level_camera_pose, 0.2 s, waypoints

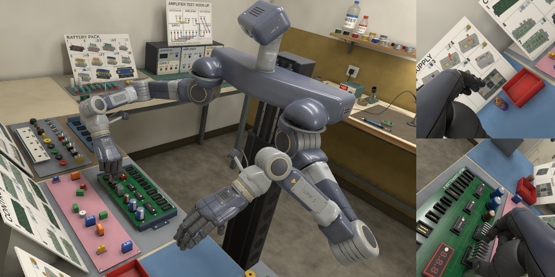R -236 669 881, 0 100 -1, 65 -1 -76, 12, tips 15 28 124, 15 66 125, 7 43 65, -10 41 57, -21 41 52. L 60 549 532, -17 98 -10, 86 20 48, 96, tips 15 12 123, 21 -106 124, 4 -106 125, -13 -107 122, -28 -104 102. Base. Camera 741, 7 48 87, 99 -14 0
R441667470500600499565499424012t500500500i500500500m500500500r500500500l500500500 L515637383483598490586520548096t500500500i500500500m500500500r500500500l500500500 B500500500

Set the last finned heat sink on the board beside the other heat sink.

R441670470500600500565500424000t501511497i501489497m500500499 L515637383482598489586521547096
